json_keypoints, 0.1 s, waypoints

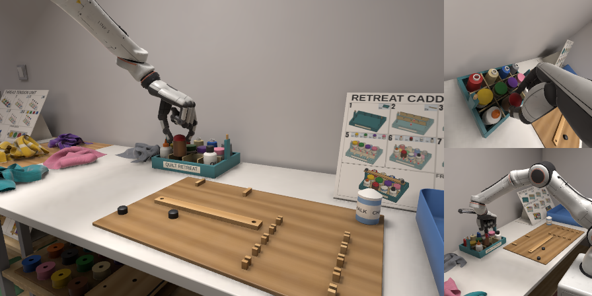R 786 -73 117, 0 0 -100, 43 -90 0, 23, tips 21 35 176, 22 95 178, 9 64 89, -14 61 80, -31 60 72. Base. Camera -17 -573 298, 89 38 -23, 39 -92 -1
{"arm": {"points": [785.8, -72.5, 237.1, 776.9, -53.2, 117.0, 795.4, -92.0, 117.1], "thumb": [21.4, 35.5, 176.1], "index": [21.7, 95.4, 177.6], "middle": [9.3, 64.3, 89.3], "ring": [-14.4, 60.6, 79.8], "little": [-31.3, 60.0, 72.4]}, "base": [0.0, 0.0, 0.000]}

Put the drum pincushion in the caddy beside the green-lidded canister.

{"arm": {"points": [785.3, -73.4, 214.0, 779.3, -61.4, 94.0, 791.1, -85.6, 94.0], "thumb": [23.0, 52.9, 172.2], "index": [23.9, 78.8, 173.9], "middle": [9.3, 63.4, 89.6], "ring": [-14.7, 61.0, 79.7], "little": [-30.3, 59.0, 72.9]}, "base": [0.3, 0.5, 0.000]}
